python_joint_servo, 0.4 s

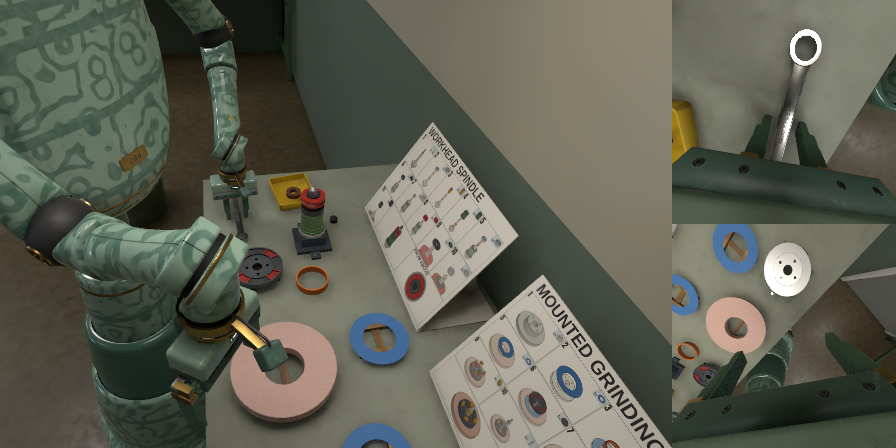R joints 30 -10 10 89 96 158 100, 468 -239 279, 0 0 -100, 0 -100 0, 110. L joints -12 49 -54 100 37 -63 -159, 124 293 12, -1 0 -100, -77 -64 0, 34. Torso joints 604. Base. Camera 684 -469 811, -25 70 -67, 92 39 6
right.servo_j([0.531, -0.169, 0.179, 1.549, 1.671, 2.766, 1.741])
right.gripper.move(0.110)
left.servo_j([-0.204, 0.852, -0.939, 1.744, 0.640, -1.102, -2.776])
left.gripper.move(0.034)
torso.move(0.604)
base.move(0.000, 0.000, 0.000)

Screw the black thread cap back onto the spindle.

left.servo_j([-0.216, 0.902, -0.928, 1.835, 0.667, -1.153, -2.733])
